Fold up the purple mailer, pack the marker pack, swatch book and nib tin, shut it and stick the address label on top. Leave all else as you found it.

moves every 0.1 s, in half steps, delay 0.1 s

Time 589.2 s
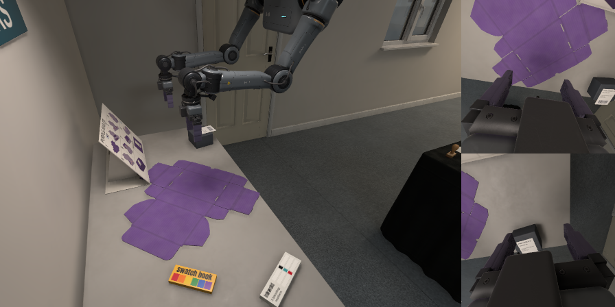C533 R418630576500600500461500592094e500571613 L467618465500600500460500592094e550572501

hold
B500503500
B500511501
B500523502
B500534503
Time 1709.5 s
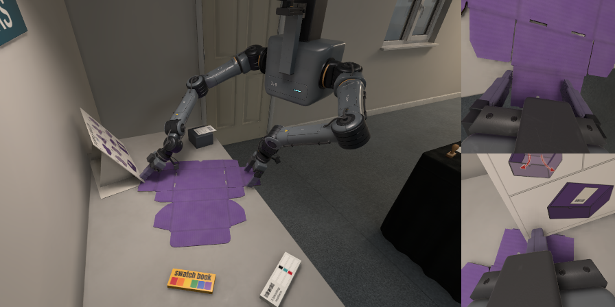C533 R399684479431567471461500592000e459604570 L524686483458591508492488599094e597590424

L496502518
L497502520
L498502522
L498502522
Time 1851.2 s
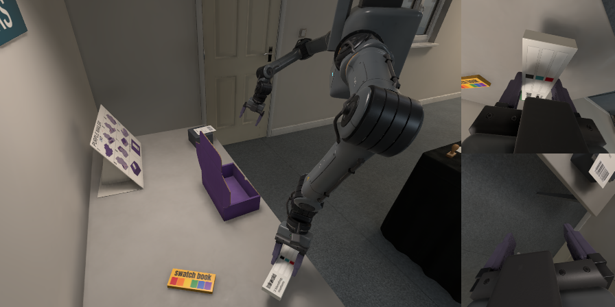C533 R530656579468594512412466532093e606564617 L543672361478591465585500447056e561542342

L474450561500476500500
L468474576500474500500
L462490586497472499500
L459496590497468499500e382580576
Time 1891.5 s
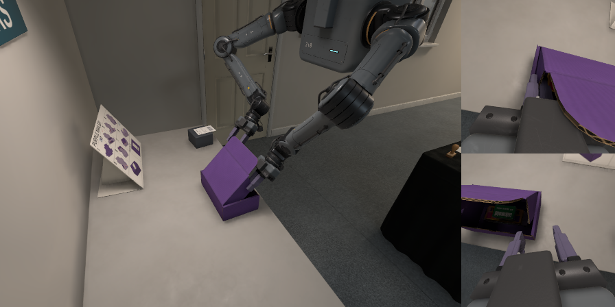C533 R506647499443570456431490572055e496556571 L520659433436570470453495588006e569554390

R523454501512452519500e513486568
R525456487511452521500e516492564
R524458481509450522500e520492559
R525458478508450523500e522490559
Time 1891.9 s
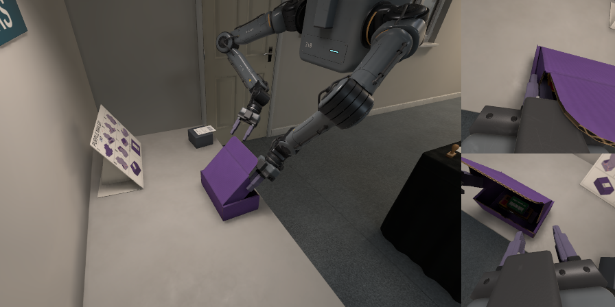C533 R512638498452567443413472541055e499553585 L520659433436570470453495588006e569554390

R524456476509452525500e525492555
R524458473507452526500e526494550
R524460472505452527500e525496543
R522466464504454529500e520504530
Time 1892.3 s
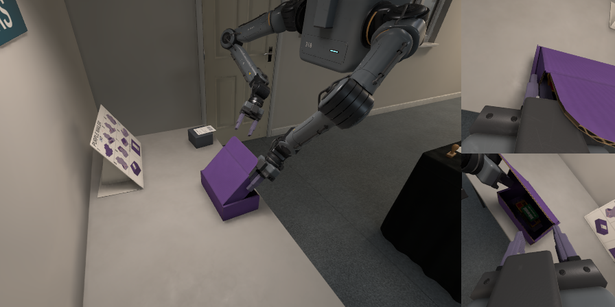C533 R517628492463563431412454505055e504551597 L520659433436570470453495588006e570554390

R514482450502454530500e504508498
R503502437500456530500e483508464
R493518427499462528500e472512442
R491526428499470523500e474518434
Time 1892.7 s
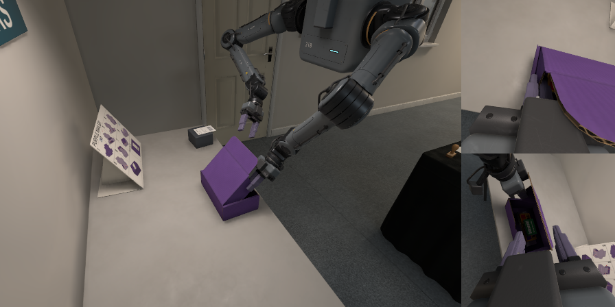C533 R519626480474556422428435477055e504552597 L520659433436570470453495588006e570554390

R490526438499484512500 L500502500502500499500
R493520452
R496514466
R496510480500502500460
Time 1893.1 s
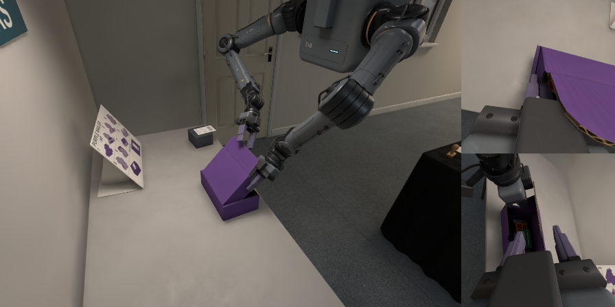C533 R517631467478554419436429470055e500556585 L520659433436570470453495588006e570554390

R498506492500500500460
R502500499500500500460
hold
hold
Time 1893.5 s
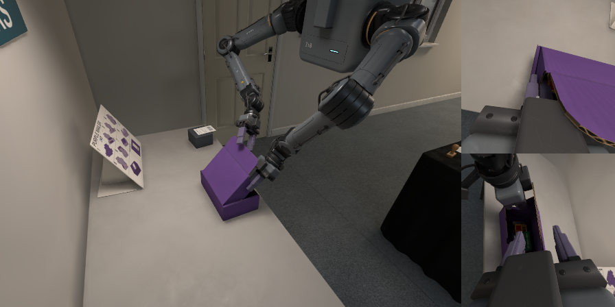C533 R517632465478554419436429470051e500558582 L520659433436570470453495588006e570554390

R500500500500500500460
R500500500500500500470
hold
hold
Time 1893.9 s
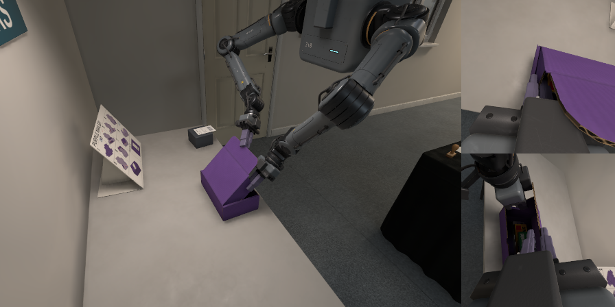C533 R517632465478554419436429470013e500558582 L520659433436570470453495588006e570554390

hold
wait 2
L500500500503500496516
hold
hold
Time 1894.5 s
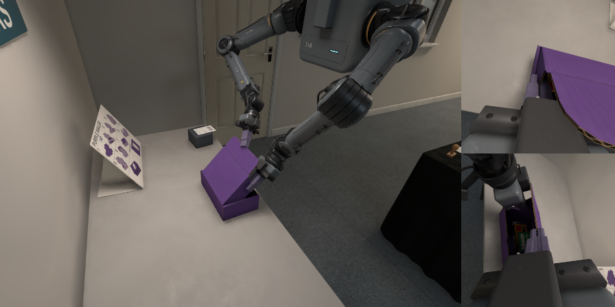C533 R517631465478554419436430470002e500558582 L520659433435570470454496589006e569554390

hold
hold
hold
L506496503
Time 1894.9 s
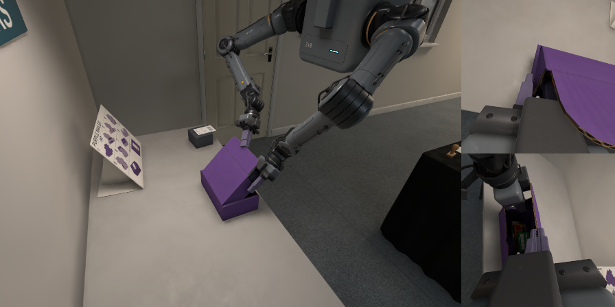C533 R517631465477554419436429471001e500558582 L520659433436570470454495588022e569554390

L518490509
L532484508501504497540
L538484498497516490540
L533488485494530480540
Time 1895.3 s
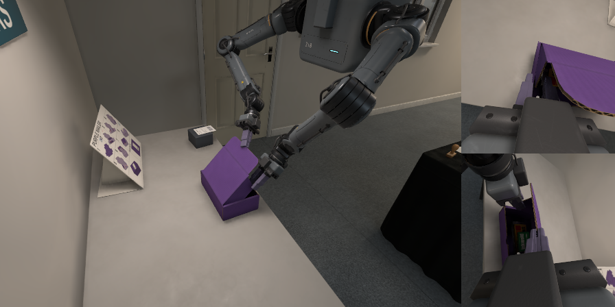C533 R517632465478554419436429470001e500558582 L525657435436572472456496590022e570552389

L522496473492540477540e520452460
L514502467493546474540e538460453
L511504469494550476540e551468451
L507502471496552480540e555476455
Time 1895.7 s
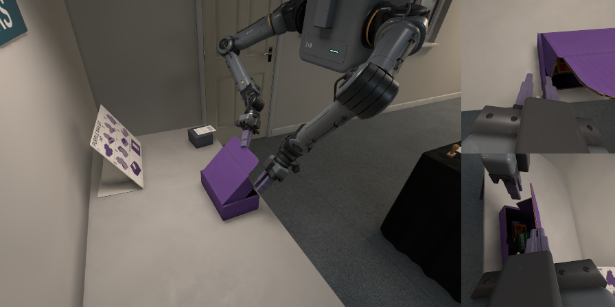C533 R517632465478554419436429470001e500558582 L529656429443581487487507599022e574543381

R500502500 L506504469497552481540e557480458
L503506471497554481540e556490466
L497508477499554485540e549502477
L491514482501554488535e535510486
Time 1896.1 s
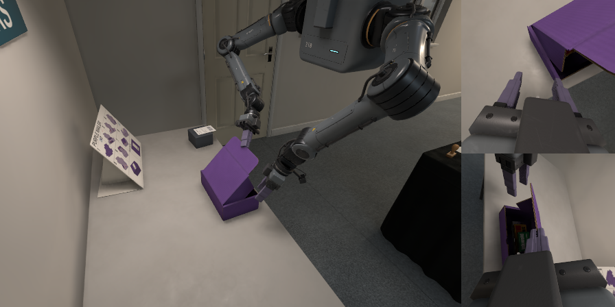C533 R517632465478554419436429470001e500558582 L530657422454588506529509595066e586539372

L484516491502554490500e519518497
L478516498502554492500e503522505
L476516506503554494500e489524513
L474518511507554496500
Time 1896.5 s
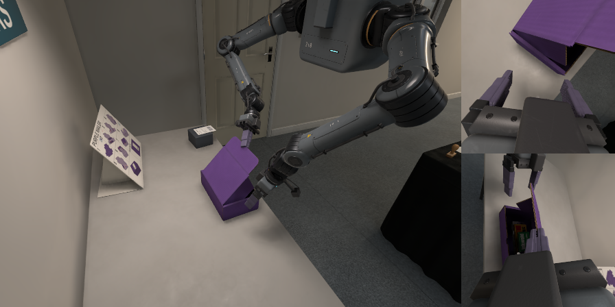C533 R517632465478554419436429470001e500558582 L526660421466591524565504576094e591542370

L472518515508554498500
L470522516507548501500
L471530518505532502500
L479536516502516499500
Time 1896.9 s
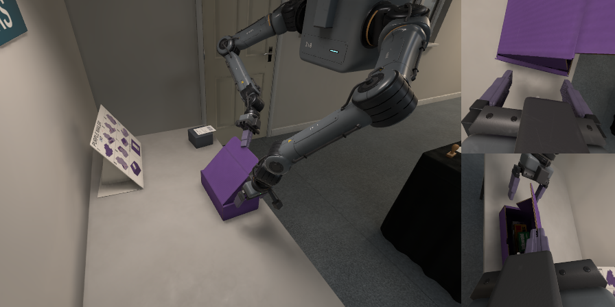C533 R517632465478554419436429470001e500558582 L519665424479589540589501546094e582545376

L487534514
L495528507500500500500
L499514503
hold
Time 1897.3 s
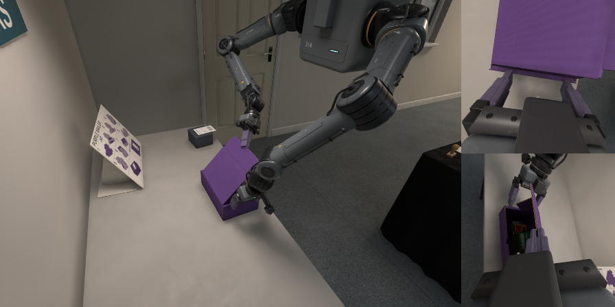C533 R517632465478554419436429470001e500558582 L517671427481589542591500542093e577550382

hold
R498504501497500506500
R499508503491500518500
R502514504485500531500
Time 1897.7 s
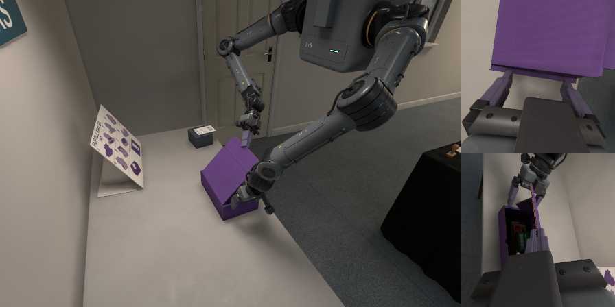C533 R517632465476551418439426472001e501559582 L517671426481589542591500542093e577551382

R502518504480500540500e533560480
R503520501478500548500e549574481
R500522500475502552500e564582484
R500522500475502552500
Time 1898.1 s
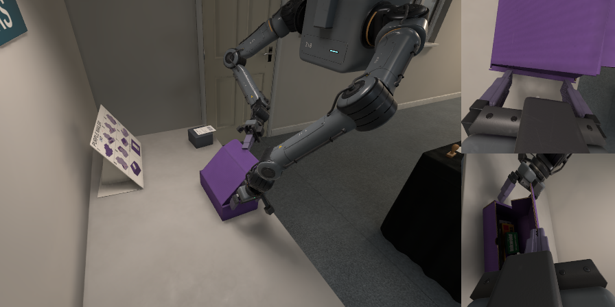C533 R518635466466533412461410481001e508571580 L516671426480589542591500542094e577551382

R497522499476502553500
R494520497476504553500e575570467
R491520496475504552500e592570472
R491520496479504545500e592562469
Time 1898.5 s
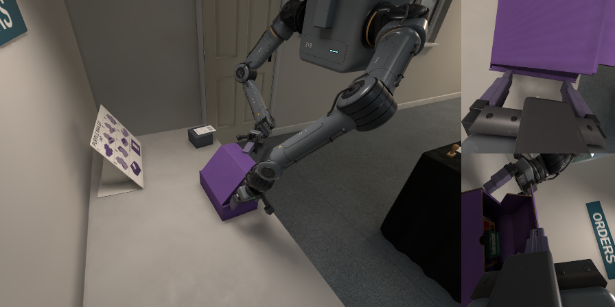C533 R518641466459497409503400502002e522586574 L516671426480589541591501542094e577551382

R493516495483504536528e580548467
R495508498491504521500e551528477
R497502499
R497500499499502503500
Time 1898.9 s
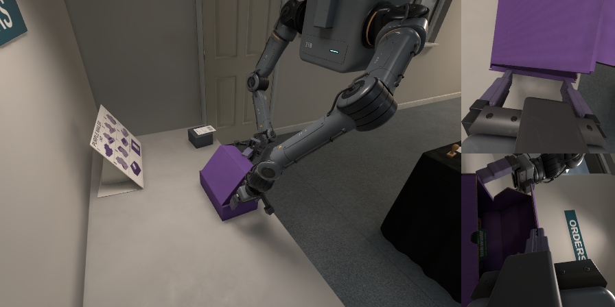C533 R517644466461479410524404512001e538596568 L516671426480589541591501542094e577551382

hold
hold
hold
hold
R501502502
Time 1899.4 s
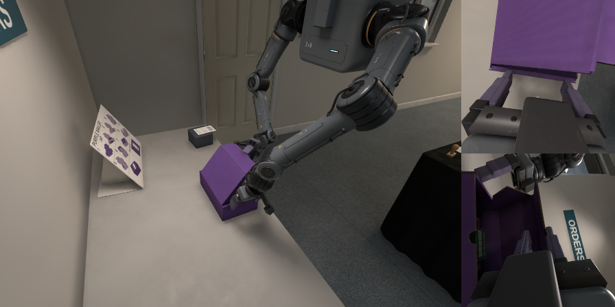C533 R517644466461479411525404512030e538597568 L516671426480589541591501542094e577551382

R498516501503500496500
R495530498504500491500e517508502
R495526498509502482500e501498522
R498516501514502470500e473482539
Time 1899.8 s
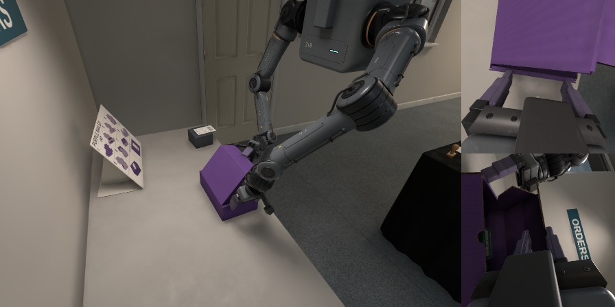C533 R516647465460481410522403511030e540597568 L516671426480589541591501542094e577551382

R496512500519500463500
R496516500521500459500
R498520501520500457500
R499522503521500455500
